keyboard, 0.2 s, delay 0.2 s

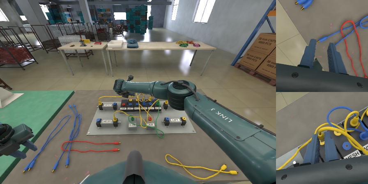R -54 443 527, 20 76 61, 95 -1 -31, 11. L -457 434 141, 0 100 -1, 62 1 79, 24. Base. Head -2 39. Camera 586, 0 63 78, 100 0 0

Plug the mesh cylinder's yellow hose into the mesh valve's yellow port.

R> f1 w1 x11
